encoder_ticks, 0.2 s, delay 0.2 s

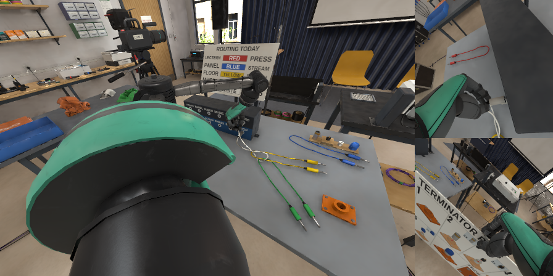R joints 137 45 -123 54 -42 80 141, 580 -332 373, -6 0 -100, 71 70 -4, 0, tips 16 40 125, 21 53 126, 4 51 123, -12 48 122, -27 48 108. L joints 83 90 -80 101 77 -108 152, 361 530 106, 20 -12 -97, 76 -60 23, 0, tips 12 -39 125, 24 -55 126, 7 -53 127, -10 -40 66, -21 -39 59. Torso joints 275. Base. Head 69 37. Camera 70 79 480, 23 74 -63, 93 -36 -9
3606,2556,647,2661,1566,2958,3657,0,16,40,125,21,53,126,4,51,123,-12,48,122,-27,48,108,2989,3068,1136,3194,2924,820,3775,0,12,-39,125,24,-55,126,7,-53,127,-10,-40,66,-21,-39,59,275,0,0,2048,2833,2473

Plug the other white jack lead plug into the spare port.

3605,2552,648,2656,1567,2959,3657,0,15,73,108,19,29,114,5,42,118,-12,45,120,-27,48,109,2989,3051,1140,3163,2913,826,3762,0,17,-64,115,21,-41,121,5,-42,120,-10,-40,61,-20,-39,55,275,0,0,2048,2832,2473
